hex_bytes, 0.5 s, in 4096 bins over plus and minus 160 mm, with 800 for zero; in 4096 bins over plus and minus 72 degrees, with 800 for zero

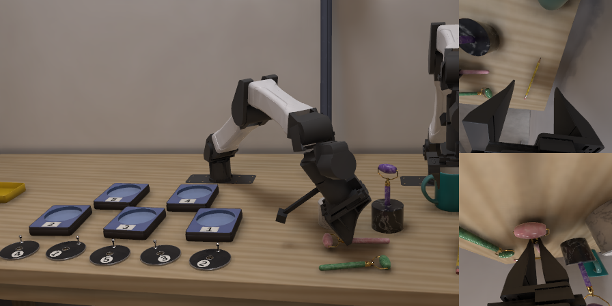R 203 565 1099, 54 84 -4, 8 -1 100, 11. L 434 458 1099, 2 100 -2, 96 -3 -27, 75. Camera 586, -2 31 95, 100 8 0

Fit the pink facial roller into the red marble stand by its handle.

7AD80C6CF7FF804800FD9800800800800800800000
